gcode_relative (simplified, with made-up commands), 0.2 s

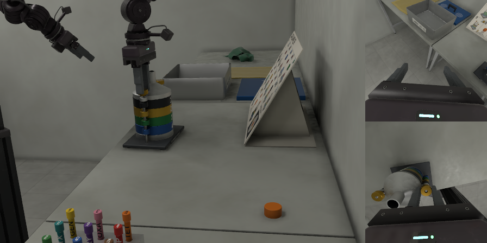R 278 -191 172, 0 -1 -100, -89 -45 0, 28. L 375 256 212, 70 -12 -70, -17 -99 0, 95. Base. Camera -446 -1127 438, 65 70 -30, 72 -69 -5

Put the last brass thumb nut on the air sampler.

T1 G91 G1 X-0.3 Y0.3 Z0.9 A0.2 B-0.2 C-23.5 S16.9
